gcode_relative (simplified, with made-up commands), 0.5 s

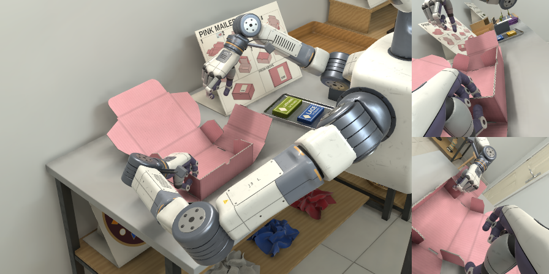R 580 -70 177, 12 10 -99, 6 99 11, 39, tips 15 7 121, 16 77 109, 6 44 74, -10 40 66, -22 39 59. L 497 162 41, -21 -41 -89, -25 90 -36, 0, tips 15 -38 101, 19 -54 109, 7 -46 63, -10 -43 57, -21 -41 52. Base. Camera -240 1121 967, 49 -68 -54, -81 -59 0

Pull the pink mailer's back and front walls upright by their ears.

T1 G91 G1 X15.3 Y2.8 Z-50.2 A-2.4 B-1.2 C-0.6 S19.8
T1 M100 (thumb) 1.3 11.5 -8.4
T1 M100 (index) 1.2 -8.9 -1.3
T1 M100 (middle) -0.3 0.1 -0.9
T2 G91 G1 X2.9 Y-4.1 Z58.3 A1.7 B-1.0 C-0.3 S44.1
T2 M100 (thumb) -0.8 29.1 21.1
T2 M100 (index) -4.1 -36.0 16.9
T2 M100 (middle) 0.0 2.0 7.4
T2 M100 (ring) 0.1 2.2 6.7
T2 M100 (little) -0.4 2.0 5.9
